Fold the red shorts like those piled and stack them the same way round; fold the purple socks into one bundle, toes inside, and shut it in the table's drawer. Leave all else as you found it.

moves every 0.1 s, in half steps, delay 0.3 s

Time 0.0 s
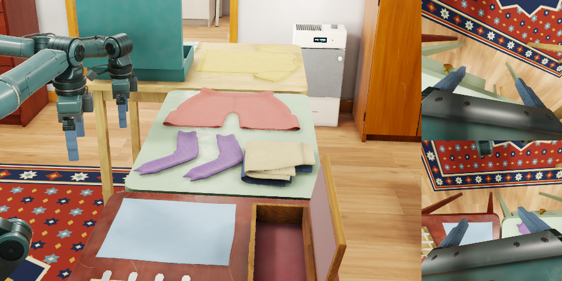C526 R426635526501600501491499600110e394591458 L436661625500600500489500599110e373621662

hold
R500496500 L500496500
R500482500e500482500 L500482500e500482500
R500466500e500464500 L500466500e500464500
R500454500e500456500 L500454500e500454500
R500448500e500454500 L500448500e502454500
R500452500e500458500 L500452500e502458500
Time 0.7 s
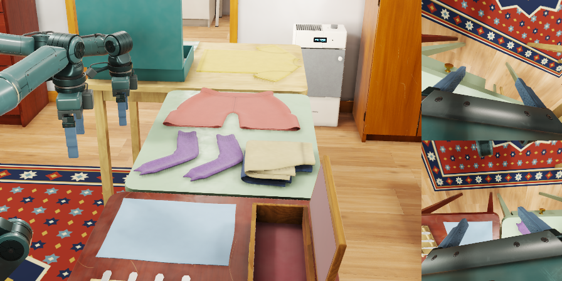C526 R426631526501600501491499600110e394587458 L436657625500600500489500599110e373617662

R500462500e500462500 L500460500e500462500
R500462500e500462500 L500462500e500462500
R500462500e500462500 L500464500e500462500
R500464500e500462500 L500464500e500464500
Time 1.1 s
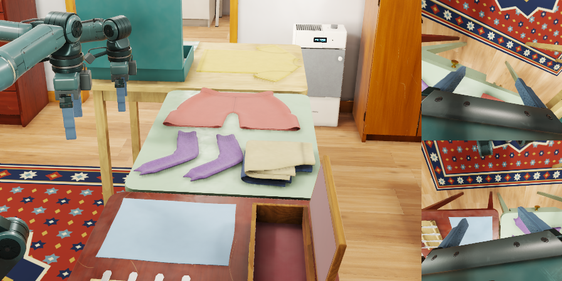C526 R426622526501600501491499600110e394580459 L436648625500600500489500599110e373609662

R500472500e500466500 L500472500e498468500
R500486500e500478498 L500486500e498476500
hold
hold
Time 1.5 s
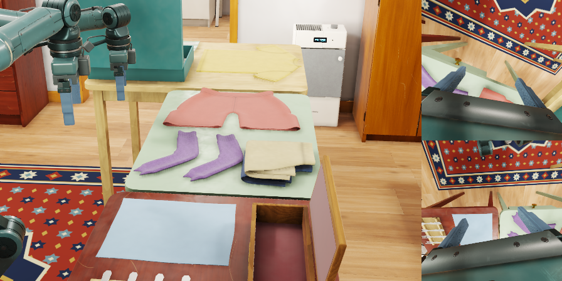C526 R426614526501600501491499600110e394571459 L436640625500600500489500599110e373601662

R500498500
hold
hold
R500500502500502500500
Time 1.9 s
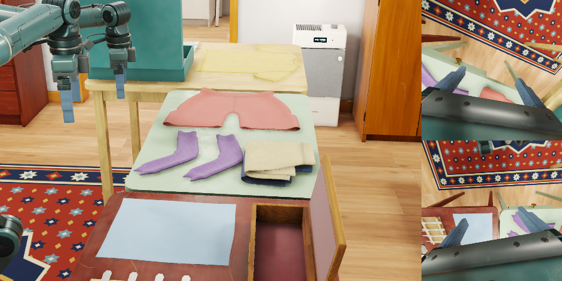C526 R426613526501600501491499600110e394569458 L436639625500600500489500599110e373598662

R499502504502506500497 L500500500500498498497
R501502506504514501500 L498500500501494496500
R500504508505520503497 L498502500499490494496
R500506510507526504500 L496502497500488492500
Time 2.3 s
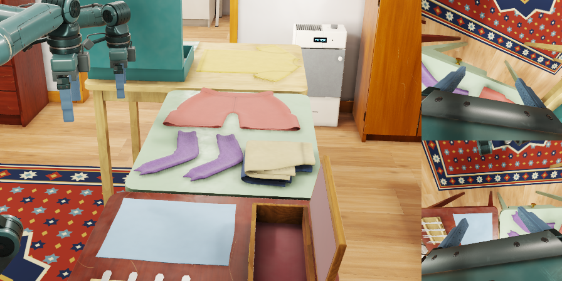C526 R426613526501600501492499600109e394568458 L436639625500600500489500599110e373598662

R501506513510530502497 L496504497500488490497
R501506513510532502500 L496502497500488490500
R500506512509534504497 L496502499500486492500
R500506512509532504500 L496504499500486492500
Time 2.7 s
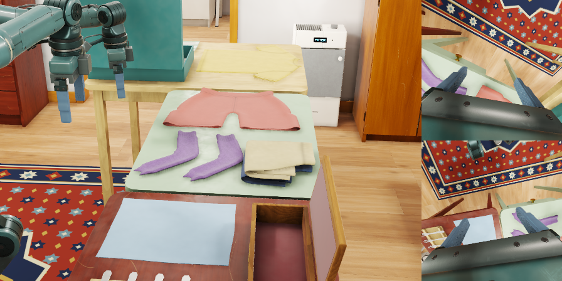C526 R426614528499600506508494599101e394569458 L436639625506600501482500598101e371599664

R501506515510532502497 L496504497500486490494
R501506515509532504500 L496502497500486490500
R501506513509532504500 L498502500500486490500
R501506513509532504500 L498504500500488490500
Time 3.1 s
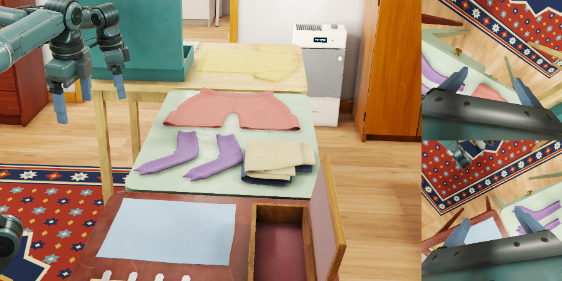C526 R426615531499599513533488594095e394571457 L435640625513599502472502596097e368601666

R501506513510532502495 L496502497500488490495
R501506513510532502500 L496502497500486490500
R501508513507532504497 L496504499500486492497
R503506513507532504500 L496504499500486492500
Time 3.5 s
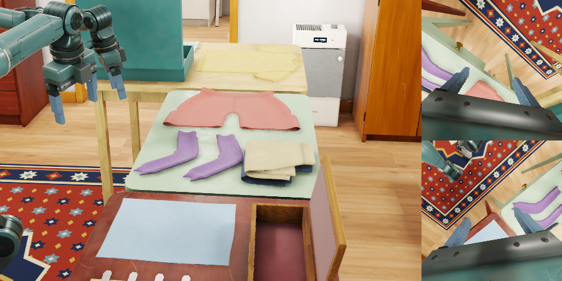C526 R426616534500598520555483582091e393573456 L434641624520598503463504593091e366602667

R503506515510532502497e497500495 L496502499500486490497
R501506513510532502500 L496502499500488490500
R501506513509530504497 L496502497500488490497
R503506513509532504500 L496504499500486490500
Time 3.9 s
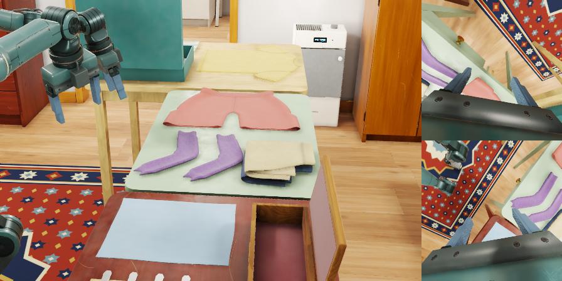C526 R427618537504596526573479565084e393575456 L433641624527596506453508588084e364603668

R501506513509532504497 L496504499502486492497
R501506513510532502500 L496502499502486492500
R504506511510532502497 L496502497500486490497
R504506511509532504500 L496502499500486490500
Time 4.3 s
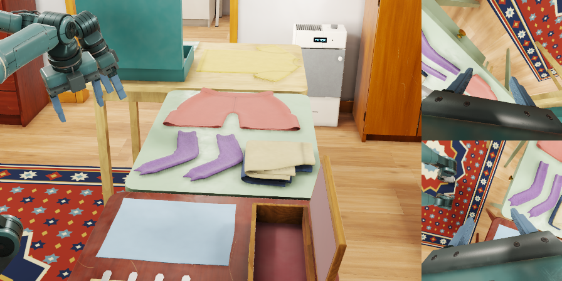C526 R428619539508594532587478543078e392575455 L433642624533594509446511583078e362605669

R501506513509532504497 L496502499500488490497
R501506513510532502500 L496502499500488490500
R502506511509532504497 L496502499500486490497
R504506511509532504500 L496504501500486492500
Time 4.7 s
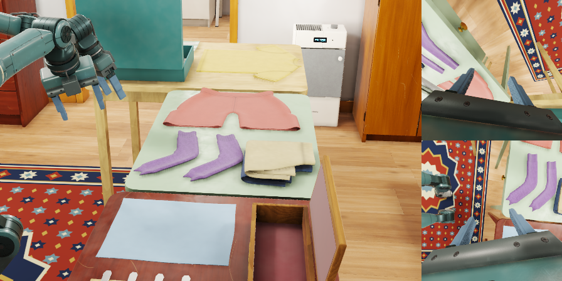C526 R428620542514592536596478519072e391577454 L432642623539591513438515577072e360607669

R504506511507532504497 L496504499500486492497
R502506511507532504500 L496502499500486490500
R504506511510532502497e502500502 L496502499500488490497
R504506511510530502500 L496502499502488490500
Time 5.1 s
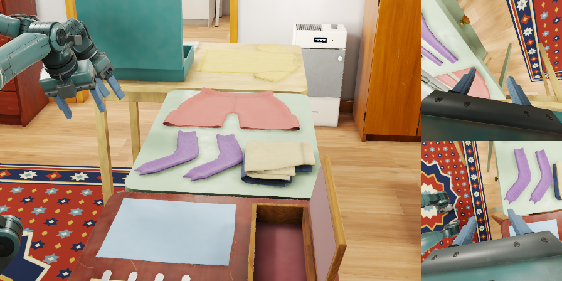C526 R429622544521590538598480494066e391579454 L431643623544588517432520570066e359608669

R504506511509530504500 L496502499502486490500
R502506511507530504500 L496502499500488492500
R502504509508526502497 L496502499500490492497e498500500
R501504506506518501500 L498502500499492494500
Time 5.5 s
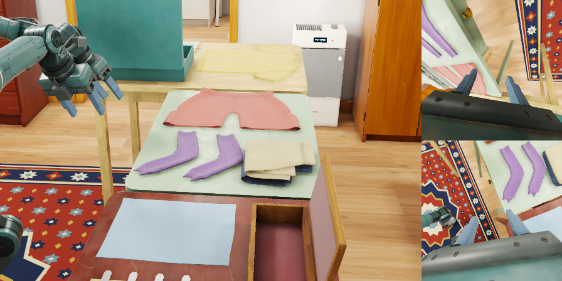C526 R430623547528588538594483470063e391579454 L430643623548585523427525564063e358610669

R502502502504512501500 L498500500501494496500
R500502502
R500500502500502500500
R500500500
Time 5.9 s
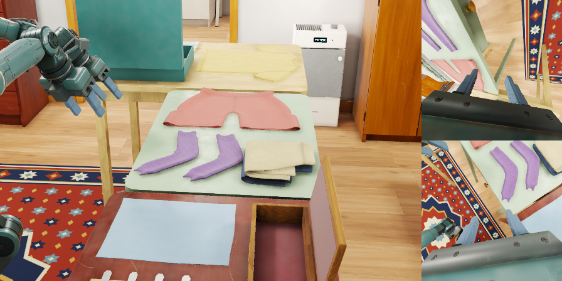C526 R430624548533587538587487453060e392580456 L429644623551582526424529558060e358611668

hold
hold
Le494522491
Le485550474
Le479564463
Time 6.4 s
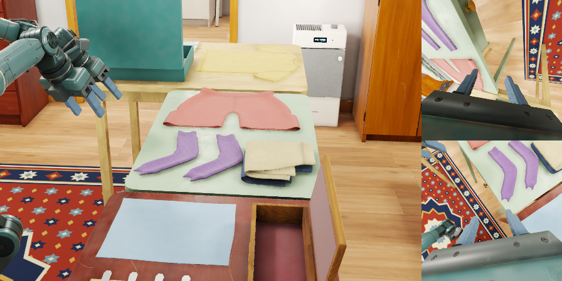C526 R430624549534586537587487452060e392581456 L429644623551582527424529558060e358611668

Le478564457
Le478564450
Le477562442
Le479558436
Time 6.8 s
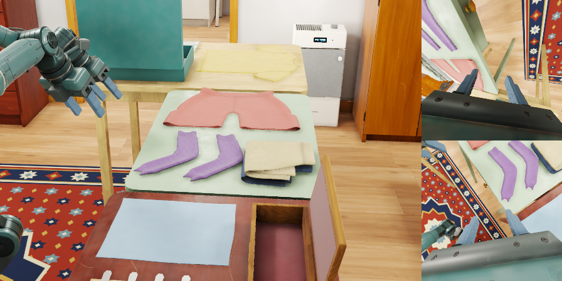C526 R430624549534586537587487452060e392581456 L429644623551582527424529558060e355620663

Le479554432
L502500500e483548427
Le483544423
Le484538419
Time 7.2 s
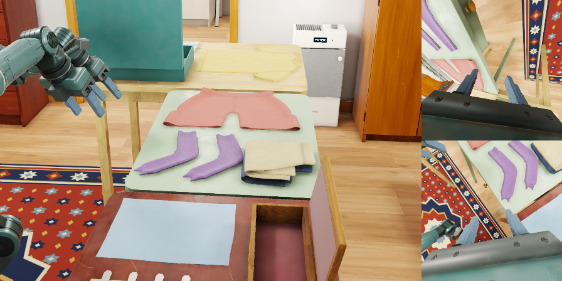C526 R430624549534586537587487452060e392581456 L429644623551582527424529558060e350633651

Le485530417
L500500500e490518441
hold
L500500500
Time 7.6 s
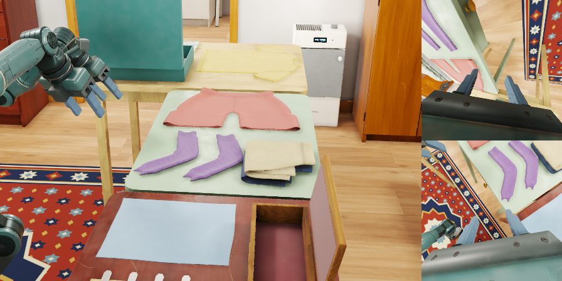C526 R430624549534586537587487452060e392581456 L429644623551582527424529558060e347643634

hold
hold
hold
B505503499
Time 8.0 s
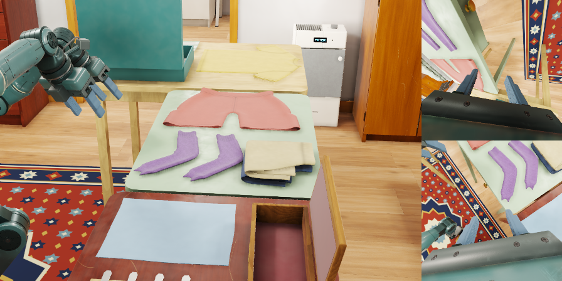C526 R430624549534586537587487452060e392581456 L429644623551582527424529558060e345645627

B514507498
B525512498
B533516497
B541519496
B547522495
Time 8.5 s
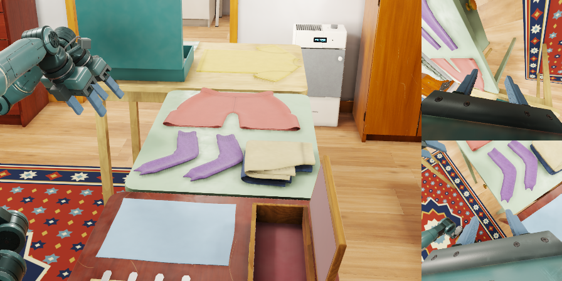C526 R433624550534586537586487451060e397581459 L433644625551582527424529558060e351645630

B553525494
B557528493
B560529493
B561529493
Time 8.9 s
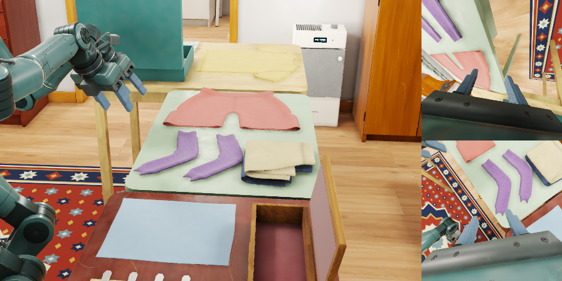C526 R448624558535586537586487451060e410581466 L449644632551582526424529559060e365645638

B560528494
B558528494
L500500500498500500500 B555526494
L500500500 B550524494
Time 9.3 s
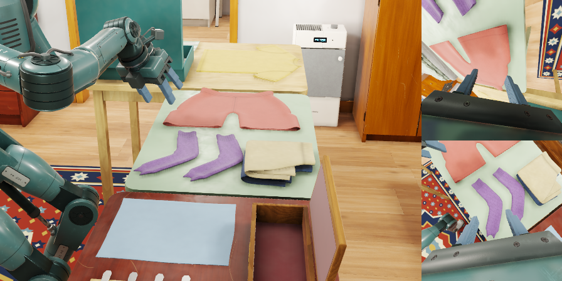C526 R473624570535586536585487449060e432581479 L475644644552582525426529560060e391645651

B544521495
B536517496
B528513497
B519509498
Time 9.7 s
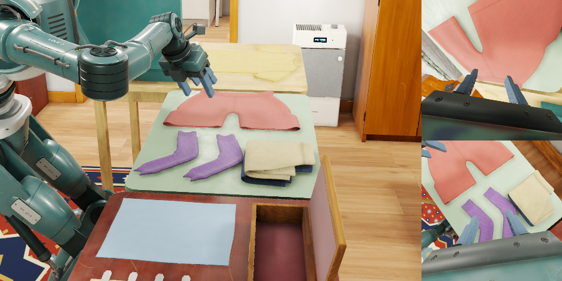C526 R499624582536587535584487447060e458581493 L502644656552582523427529562060e421645666

B509505499
hold
hold
hold
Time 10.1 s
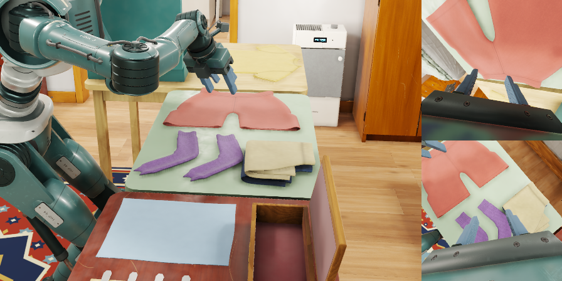C526 R509624586536587535583487446060e465581496 L513644661552582523427529562060e429645670

hold
hold
hold
B505499500
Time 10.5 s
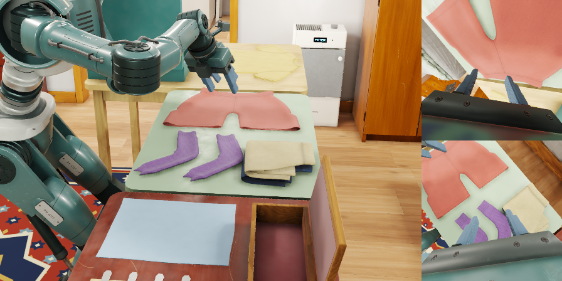C526 R509624587536586535583487446060e466581497 L513644661553582523427529562060e430645670

B516498500
B526496500
B527496500
B517497500
hold
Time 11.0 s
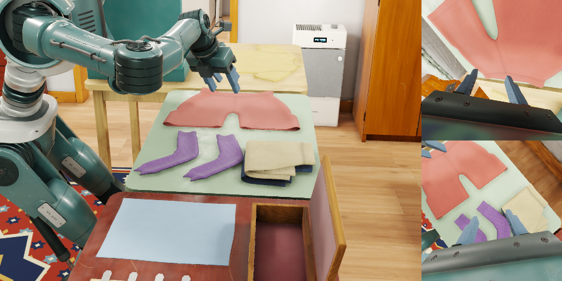C526 R511624586536586535583486446060e468581496 L515643661553582523428529562060e432645670

hold
B496501500
B491502500
B491501500
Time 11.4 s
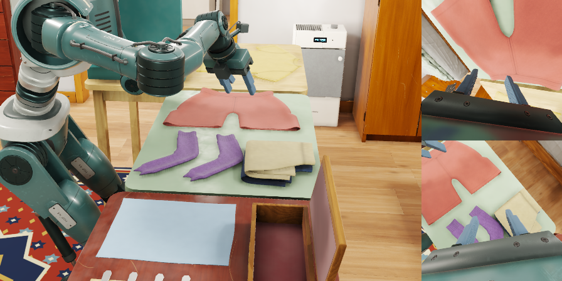C526 R520624585536587535583487446060e476581495 L524644660552582523427529562060e440645669

R498498500
hold
hold
hold
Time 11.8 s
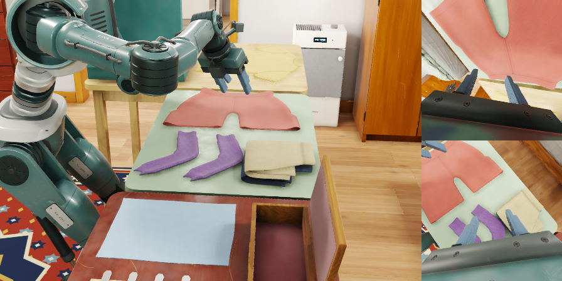C526 R517624586536586535583487446060e473581496 L521644660553582523427529562060e437645669

hold
hold
hold
hold
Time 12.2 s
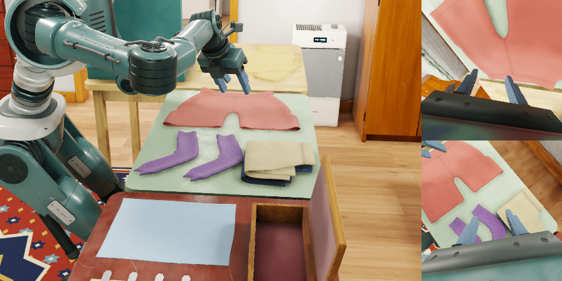C526 R517624586536586535583487446060e473581496 L521644660553582523427529562060e437645669

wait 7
B498500500
B496501500
B494501500
B495501500
R502502502 L502500500 B502500500
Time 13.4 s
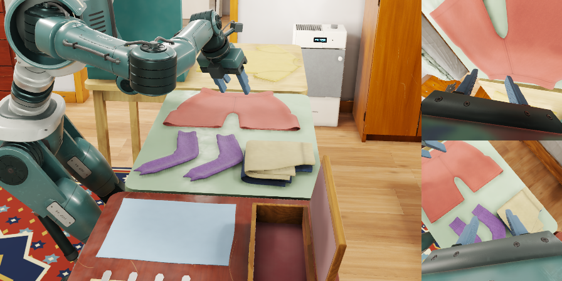C526 R517624586536586535583487446060e473581496 L520644660553582523427529562060e437645669

R509504507 L506502503500498502500
R520510517 L513508508499494504500
R530514533 L518508517497488508500
R542520544 L525510524497484510497
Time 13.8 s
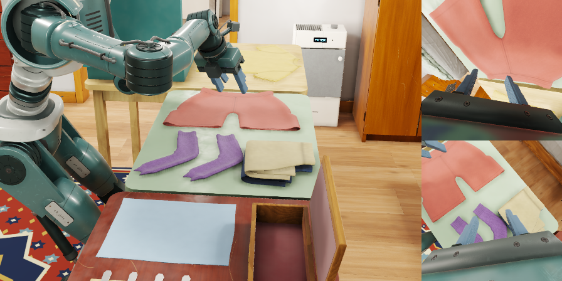C526 R516624586536586535583487446060e472581496 L520644660553582523427529562060e436645670

R555530552 L533516527496480512500
R559534555 L536516527498478514496
R561536555 L538514530498478514500
R561538553 L538516530496478514500
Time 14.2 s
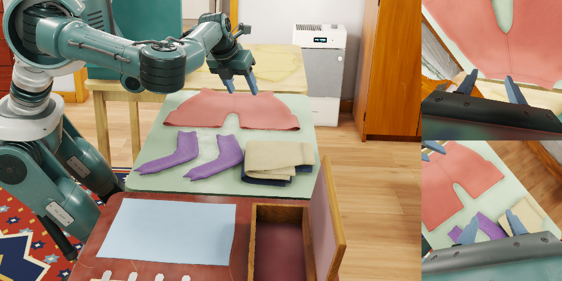C526 R524628594536587535583487446060e477583503 L525646664545585526420525554057e441643668

R561538553502502498500 L536516529496478514500
R561540551506504499496 L536514529496476514500
R562544549512504500500 L536514527496476512500
R564546550516506500493 L536516527496478512496
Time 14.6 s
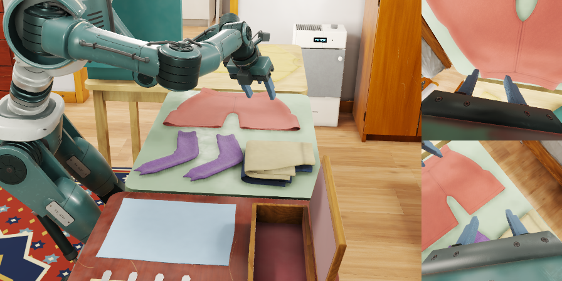C526 R537636606536587535583488446060e484587518 L533650671531590530410518539056e451638666

R562548547516508500500 L536516527496478514500
R560546545516508500500 L536514527496478514500
R555544538514508500500 L533512525498482512500
R548536531512506498500 L525510520499486510500
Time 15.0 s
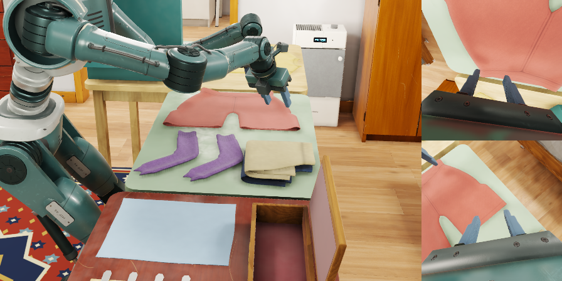C526 R551646617536584541581493442053e486593532 L541653677516594532403509522052e461630664

R533526521508504499500 L516508512499490506500
R519514511504502499497 L511504508500494502500
R508506503502502498500
R504502501
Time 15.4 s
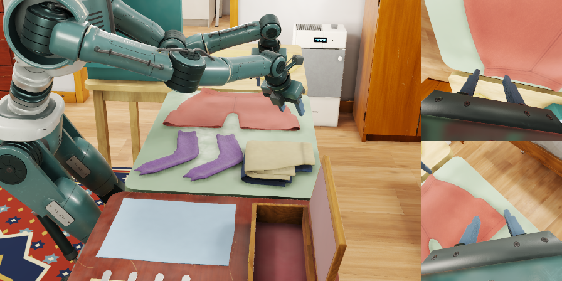C526 R562655624538580547579499438053e485599549 L547656682503595531400500509052e471618664

hold
hold
hold
hold
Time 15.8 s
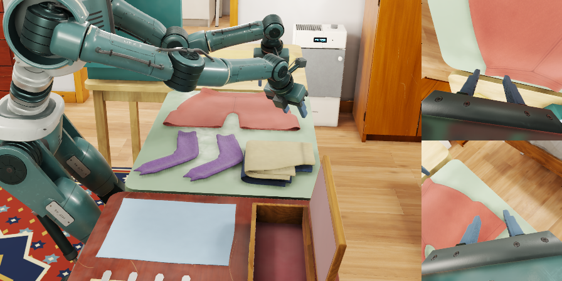C526 R563657625539579548578500437050e484600553 L548656683502595531400500507052e473615664

R500502500 L500504500
R500504500 L502508502
R500510500 L502514502
R500516500 L502520502
R500520500 L501526504
R500522500 L503528505498498500500
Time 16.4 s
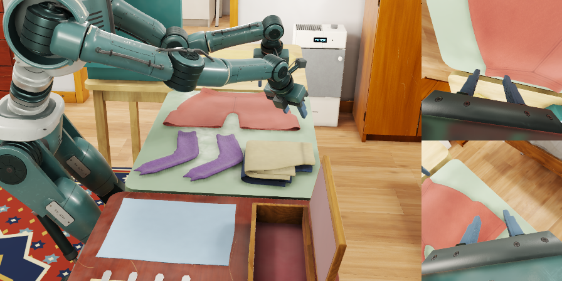C526 R563657625539579548578500437050e484600553 L548657683502595531400500507052e473616664

R500520500 L501526504
R500516500 L502522502500500500500
R500512500 L502516502
R502508500 L502510500
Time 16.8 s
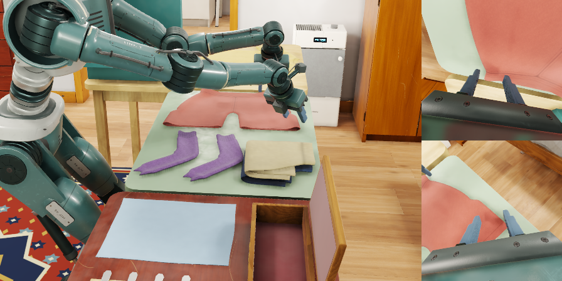C526 R563661625539579548578500437050e483602555 L549662684502595531400500506052e473615664

hold
hold
hold
R500506498 L500504500
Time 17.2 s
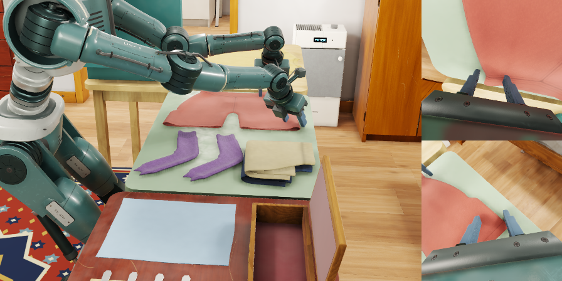C526 R563664625539579548578500437050e482603558 L549666684502595531400500506052e473615664

R500510498 L500510500
hold
hold
hold
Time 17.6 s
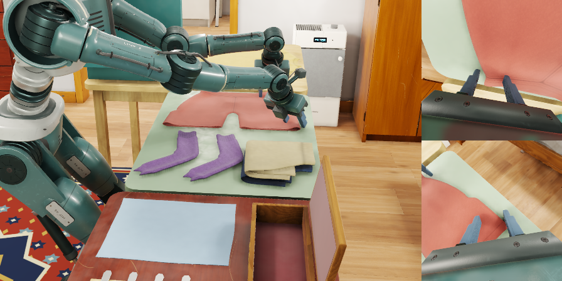C526 R563665625539579548578500437050e482603558 L549666684502595531400500506052e473615664

R498504502500500500494 L498504502500500500492
R495506503500500500488 L496506501500500500486
R495506505 L494506501
R498506502498500500490 L494506501500500500490
R496506501 L494506501
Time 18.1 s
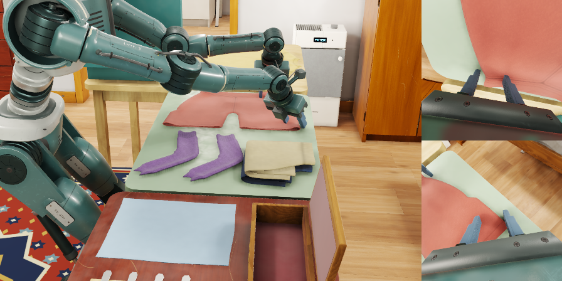C526 R563665625539578548578500437045e482603558 L549667684502595531400500506046e473615664

R496506499498500502493 L496506501500500500493
R496506501500500502500 L494506501
R498506500500500500494 L496506501500500500493
R496506501 L494506501
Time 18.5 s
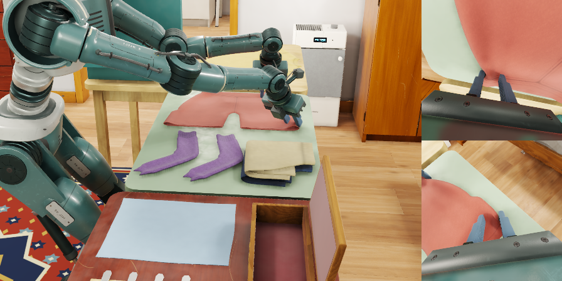C526 R562665626539578548578500437027e482604557 L548667684502595531400500506028e472617664

R498506500498500500493 L494506501500500500494
R496506501 L494506501
R496506499498500502496 L494506501500500500495
R496506501 L493506503
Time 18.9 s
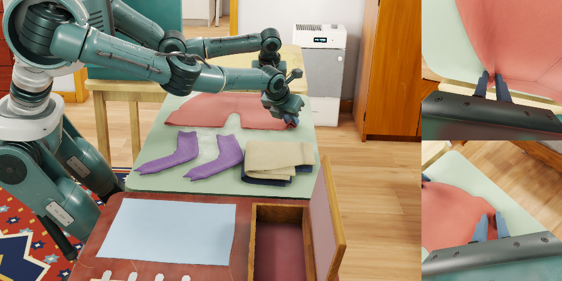C526 R561665627539578549578500438015e482604557 L547667684502595531400500507015e471618664

L493506503
R496506499
hold
hold
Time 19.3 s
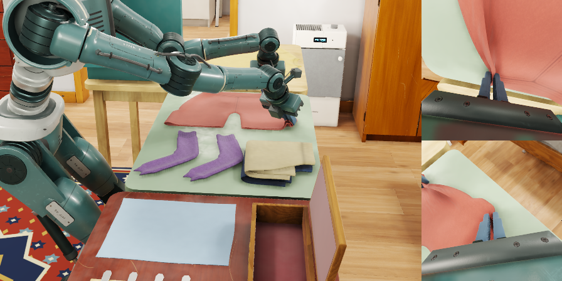C526 R561665628538579549578500438008e482604557 L546666684503595531400501507007e470620664

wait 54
R498500500 L498502502
R498492500498498500500 L498498502498500500500
R498476500496494499500 L498488502499500496495
R496462501496490499495 L496478501499500492500
